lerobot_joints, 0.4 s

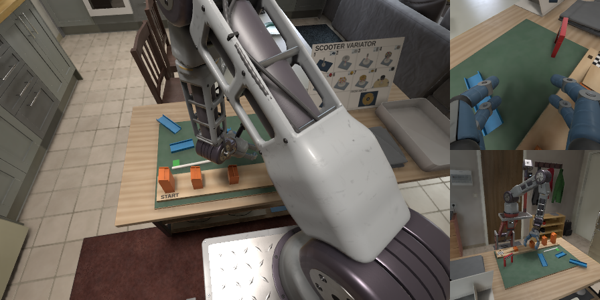R joints -27 56 131 68 -49 99, 619 34 109, 49 -53 -69, -73 -68 0, 80, tips 18 -48 147, 18 48 147, -18 48 147, -18 -48 147. Torso joints 575. Base. Head -8 55. Camera 170 180 736, 57 -8 -82, -14 -99 0
{"j1.pos": -26.9, "j2.pos": 55.8, "j3.pos": 131.3, "j4.pos": 67.6, "j5.pos": -48.6, "j6.pos": 99.2, "grip.pos": 64, "thumb_x.pos": 18.1, "thumb_y.pos": -48.1, "thumb_z.pos": 146.9, "index_x.pos": 18.4, "index_y.pos": 48.1, "index_z.pos": 146.7, "middle_x.pos": -18.4, "middle_y.pos": 48.0, "middle_z.pos": 146.9, "ring_x.pos": -18.4, "ring_y.pos": -48.3, "ring_z.pos": 146.7, "t1.pos": 575.0, "forward.pos": 0.0, "left.pos": 0.0, "turn_left.pos": 0.0, "pan.pos": -8.1, "tilt.pos": 55.1}

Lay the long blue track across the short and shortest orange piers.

{"j1.pos": -26.3, "j2.pos": 57.3, "j3.pos": 131.3, "j4.pos": 50.6, "j5.pos": -53.5, "j6.pos": 98.7, "grip.pos": 64, "thumb_x.pos": 18.1, "thumb_y.pos": -48.1, "thumb_z.pos": 146.9, "index_x.pos": 18.4, "index_y.pos": 48.4, "index_z.pos": 146.7, "middle_x.pos": -18.4, "middle_y.pos": 47.8, "middle_z.pos": 147.1, "ring_x.pos": -18.4, "ring_y.pos": -47.8, "ring_z.pos": 147.0, "t1.pos": 575.0, "forward.pos": 0.0, "left.pos": 0.0, "turn_left.pos": 0.0, "pan.pos": -8.1, "tilt.pos": 55.1}
